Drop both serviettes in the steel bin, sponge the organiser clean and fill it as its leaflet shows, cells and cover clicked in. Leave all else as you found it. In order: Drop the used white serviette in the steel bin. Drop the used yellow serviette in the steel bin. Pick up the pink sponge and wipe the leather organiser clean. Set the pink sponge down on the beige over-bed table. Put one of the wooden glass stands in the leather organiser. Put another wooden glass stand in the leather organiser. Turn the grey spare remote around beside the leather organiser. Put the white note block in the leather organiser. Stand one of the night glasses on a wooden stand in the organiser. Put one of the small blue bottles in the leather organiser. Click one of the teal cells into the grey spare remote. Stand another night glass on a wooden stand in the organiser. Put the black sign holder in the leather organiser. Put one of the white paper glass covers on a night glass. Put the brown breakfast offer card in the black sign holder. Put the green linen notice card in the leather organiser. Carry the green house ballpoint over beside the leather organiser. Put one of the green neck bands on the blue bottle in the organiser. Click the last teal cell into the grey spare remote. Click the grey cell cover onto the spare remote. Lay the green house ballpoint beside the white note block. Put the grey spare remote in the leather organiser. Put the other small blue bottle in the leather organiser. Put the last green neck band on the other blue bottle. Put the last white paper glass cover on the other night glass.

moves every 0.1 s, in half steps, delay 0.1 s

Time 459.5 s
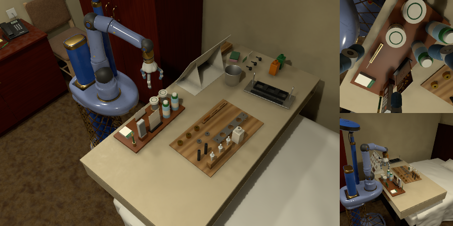C548 R457800583501600500580499440097t500443647i549528647m451528647e383716611

R499464498
R500484500
R500494500
hold
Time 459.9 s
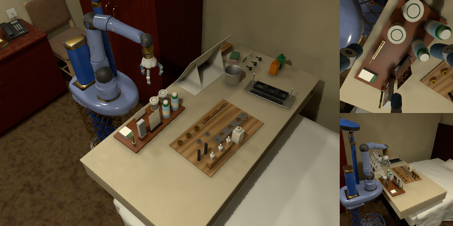C548 R457794583500600500580500440100t500442647i550529646m450529646e382716612

hold
hold
hold
hold
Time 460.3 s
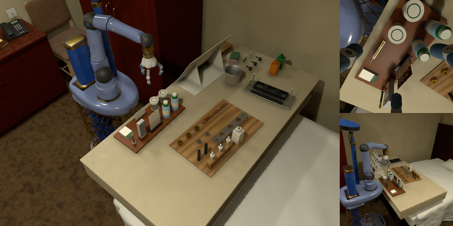C548 R457794583500600500580500440100t500442647i550529646m450529646e382716612

hold
hold
hold
hold
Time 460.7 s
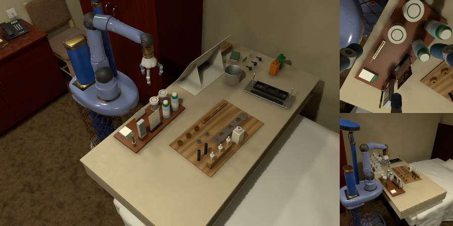C548 R457794583500600500580500440100t500442647i550529646m450529646e382716612

done
